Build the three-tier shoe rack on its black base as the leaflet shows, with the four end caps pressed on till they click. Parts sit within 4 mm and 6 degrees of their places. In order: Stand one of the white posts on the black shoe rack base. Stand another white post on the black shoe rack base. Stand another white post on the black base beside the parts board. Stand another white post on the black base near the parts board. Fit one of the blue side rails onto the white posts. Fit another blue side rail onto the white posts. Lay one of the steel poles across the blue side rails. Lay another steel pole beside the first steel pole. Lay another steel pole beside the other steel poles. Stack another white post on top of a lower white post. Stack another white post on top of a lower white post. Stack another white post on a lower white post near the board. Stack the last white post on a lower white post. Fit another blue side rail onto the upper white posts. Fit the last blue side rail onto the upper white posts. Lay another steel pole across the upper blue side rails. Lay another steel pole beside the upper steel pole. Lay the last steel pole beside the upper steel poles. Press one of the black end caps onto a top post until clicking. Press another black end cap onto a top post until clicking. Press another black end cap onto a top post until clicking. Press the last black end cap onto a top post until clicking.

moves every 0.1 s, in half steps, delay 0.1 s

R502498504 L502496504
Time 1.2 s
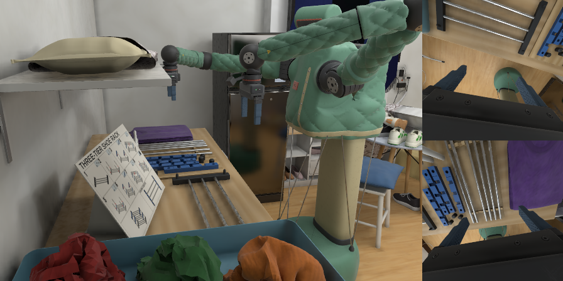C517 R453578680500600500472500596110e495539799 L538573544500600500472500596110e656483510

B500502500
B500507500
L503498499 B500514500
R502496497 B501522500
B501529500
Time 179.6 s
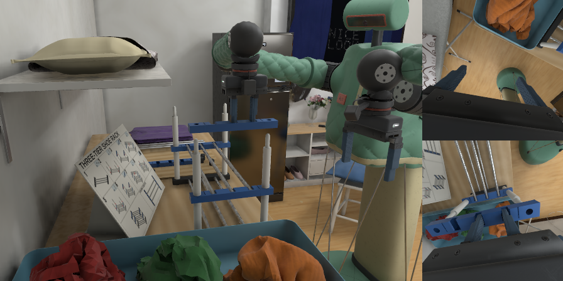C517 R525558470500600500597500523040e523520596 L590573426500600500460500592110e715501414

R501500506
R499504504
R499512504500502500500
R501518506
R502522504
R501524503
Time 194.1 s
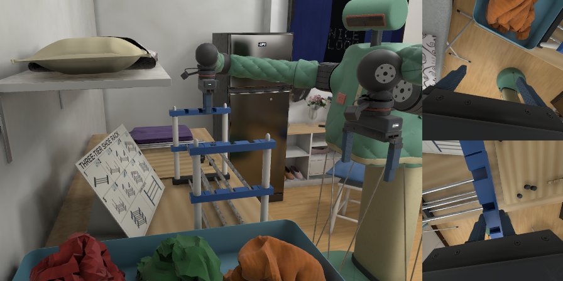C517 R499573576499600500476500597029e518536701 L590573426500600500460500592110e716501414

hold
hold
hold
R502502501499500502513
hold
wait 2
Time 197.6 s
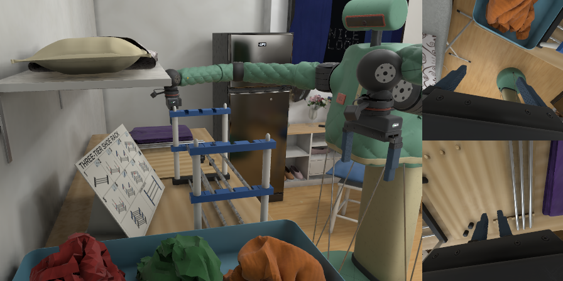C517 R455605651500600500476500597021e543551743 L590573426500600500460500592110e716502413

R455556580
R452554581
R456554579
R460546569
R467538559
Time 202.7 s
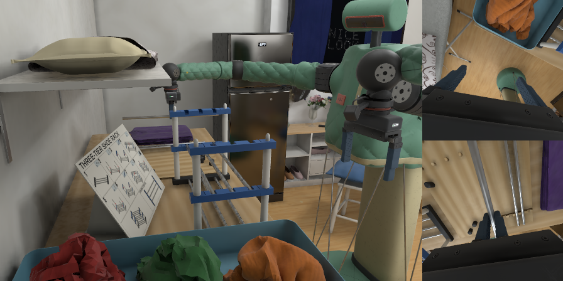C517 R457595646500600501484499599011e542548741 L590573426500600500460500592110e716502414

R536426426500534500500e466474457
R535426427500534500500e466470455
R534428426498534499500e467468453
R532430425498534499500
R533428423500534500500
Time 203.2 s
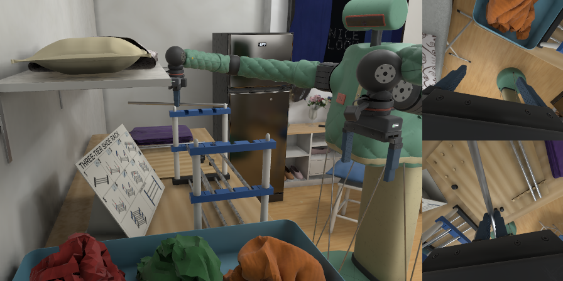C517 R466575626500600500516500599011e535541732 L590573426500600500460500592110e716502413

R532434422500534500500
R531440419500534500500
R531452409500534500500
R531464402500534500500e461476420
R529480401499534502500e463480419
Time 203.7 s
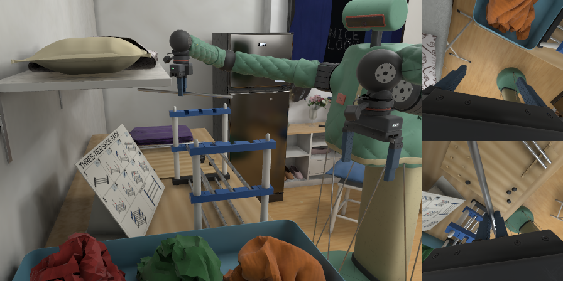C517 R474560599500600501550499587011e524531712 L590573426500600500460500592110e716502414

R527490400497534501500e464486415
R526498399498534499500e465494410
R525500400500532500500e469492411
R527504397499534502500e471492405
R527504397499534502500e473496401
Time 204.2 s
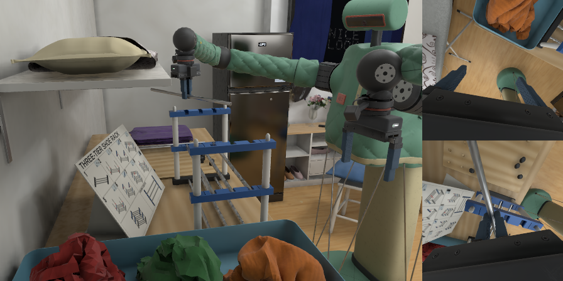C517 R481560570500600501575500566011e515527690 L590573426500600500460500592110e716502414

R527504400500534500500e477494402
R530506397498534499500
R526504399499534502500
R526508399499534502500
R526508399499532502500
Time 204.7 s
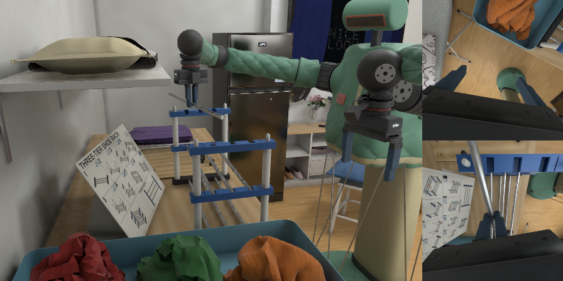C517 R487562544500600501591499542011e511525670 L590573426500600500460500592110e716501414

R523510402499530502500
R521510413497520501500
R519510426498510499500
R512506450
R506502473
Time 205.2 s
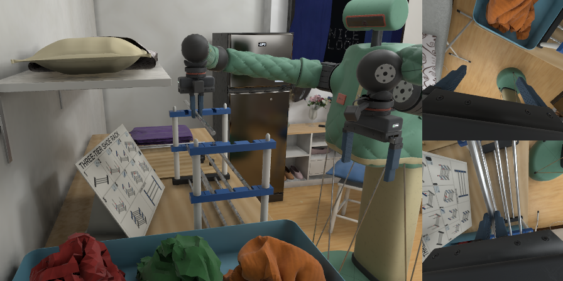C517 R492565519501600501597499523011e510525644 L590573426500600500460500592110e716501414

R504500491499500502500
R503498499
hold
hold
hold
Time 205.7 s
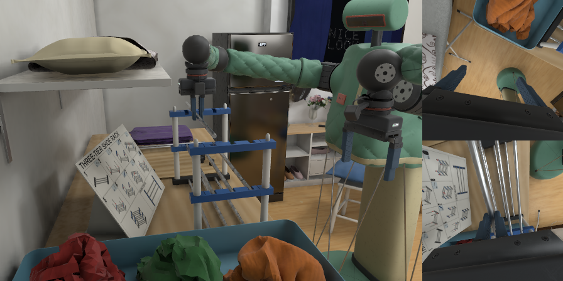C517 R492566518500600500597500523011e510525643 L590573426500600500460500592110e716501414

hold
hold
R503496507
hold
hold
hold
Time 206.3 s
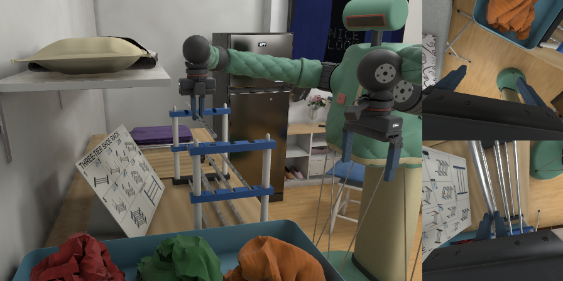C517 R492566518500600500597500523011e510526643 L590573426500600500460500592110e716501414

R499506497496500499500
R499514494492500497500
R499520497
R501520503
R502516508
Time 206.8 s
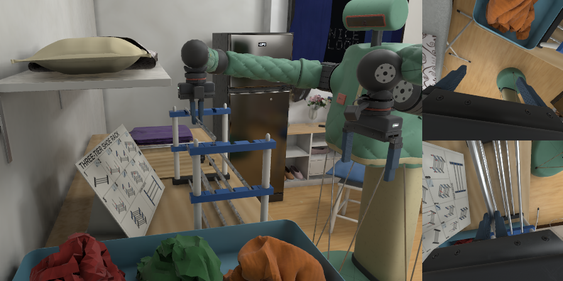C517 R492570517501600497597499523011e510529644 L590573426500600500460500592110e716501414

R501510513
R499506512502500501500
R500506507506500502500
R502504501
R504504498e502496479
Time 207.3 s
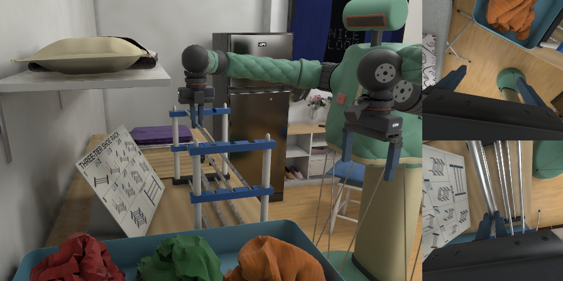C517 R492573518500600500597500523011e509530644 L590573426500600500460500592110e716501414

R503504499e501500484
R502502501e500508486
R502502504
hold
hold
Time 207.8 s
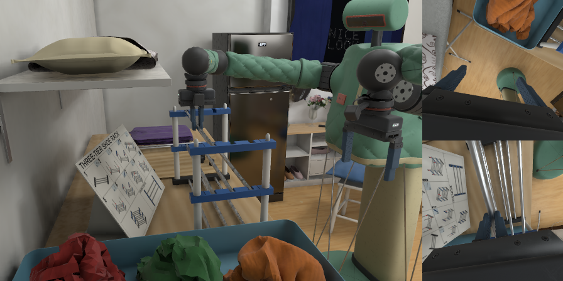C517 R492574518500600500597500523011e510529644 L590573426500600500460500592110e716501414

hold
R502500501500500500510
hold
hold
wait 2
R502496504
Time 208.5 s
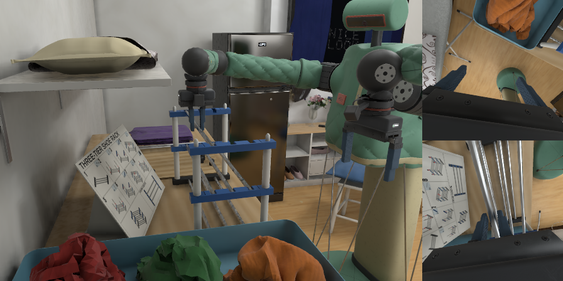C517 R492575518500600500597500523021e510529643 L590573426500600500460500592110e716501414

hold
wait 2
R501486503
R502474504
R500462514
R497458529
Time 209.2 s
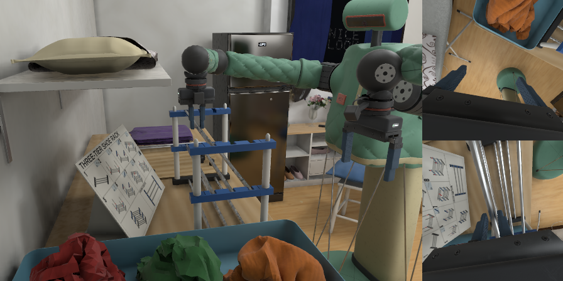C517 R492572518500600500597500523021e510528643 L590573426500600500460500592110e716501414

R489458558
R485466582
R481474599
R478482606500496500500
R479490609500486500500
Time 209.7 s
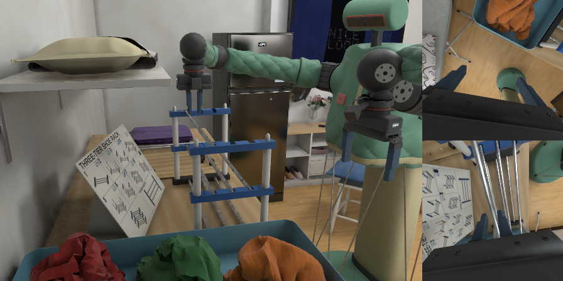C517 R488563537500600500597500524021e511525664 L590573426500600500460500592110e716501414

R479494609500476500500
R477496608500470500500e511512580
R477498608501466498500e515510578
R477500608503466499500
R474504608502468501500
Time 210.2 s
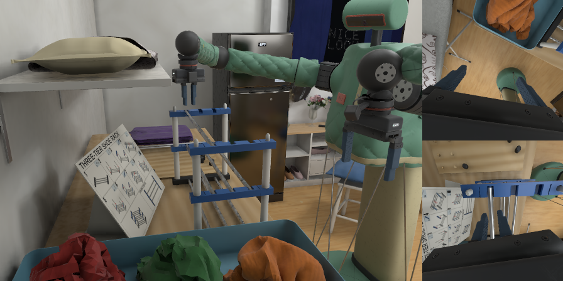C517 R482562563500600500589500545021e514527685 L590573426500600500460500592110e716501414

R470514603500468500500
R469530602500466500500
R470544596500466500500
R469550591500468500500e523530559
R469554588500468500500
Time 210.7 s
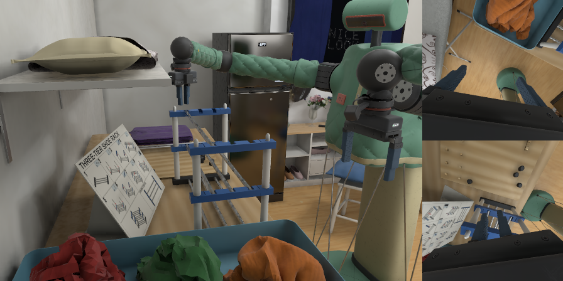C517 R473570593500600500569500573021e522536711 L590573426500600500460500592110e716502414

R469558588500466500500
R467562587500466500500
R466562586502466501500
R467562584502466501500
R467562584500466500500e524522539
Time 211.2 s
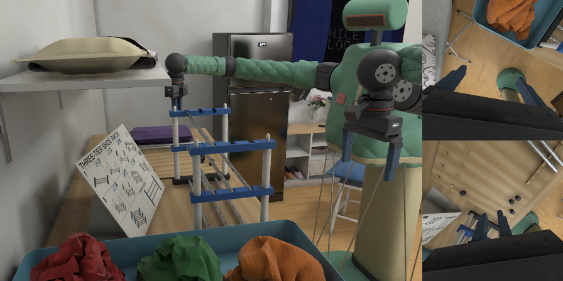C517 R465585614500600500546500589021e529543723 L590573426500600500460500592110e716502414

R465562583500466500500
R462560583500466500500
R462560581500468500500
R461560582499468502500
R463562582500466500500
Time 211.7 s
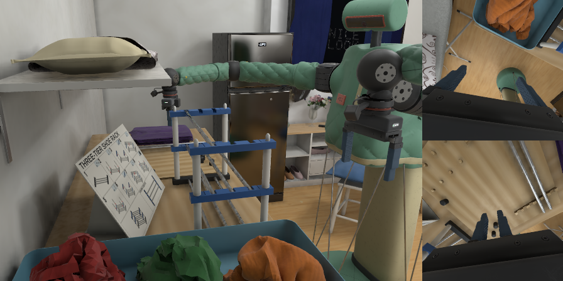C517 R454605638500600500512500599021e537550736 L590573426500600500460500592110e716502414

R462560583502466501500
R461560582501466503500e511514512
R462558581499470502500
R465552573500476500500
R471546560502484501500
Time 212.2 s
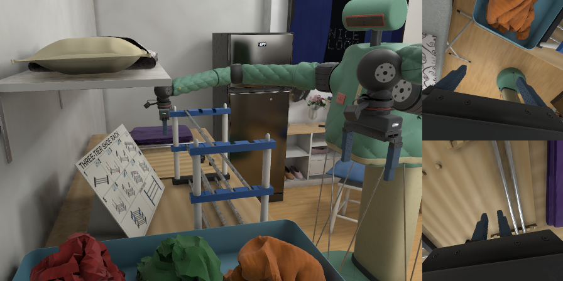C517 R445620658500600500485500599021e541554740 L590572426500600500460500592110e716502414

R482530541
R490516525
R497504512500500500500
hold
R502498501
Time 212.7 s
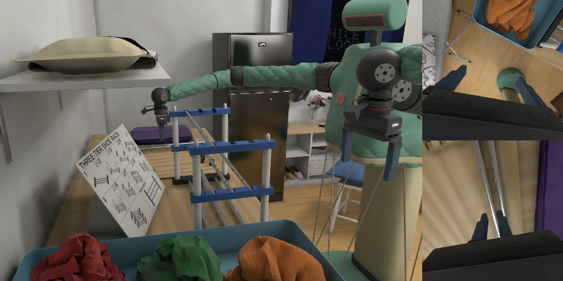C517 R440628668500600500477500597021e542557741 L590572426500600500460500592110e716502414

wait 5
R503496499
hold
hold
hold
R500508500
